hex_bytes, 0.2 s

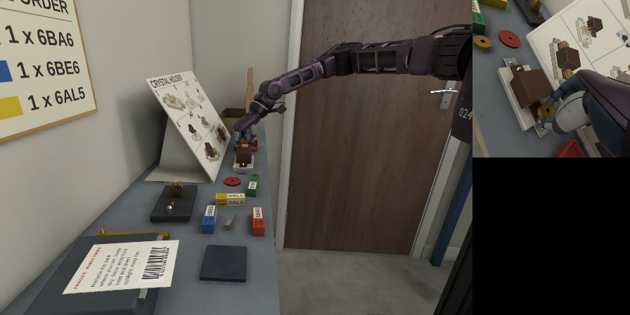R 27 271 758, 0 100 0, -91 0 -43, 9, tips 12 25 104, 13 56 105, 5 37 53, -9 35 47, -18 35 43. Base. Camera 310, 0 37 93, 100 0 0

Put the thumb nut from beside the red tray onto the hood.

7FB7FB81F800800800FFF800800800800800800800800800800800800800800800800800800
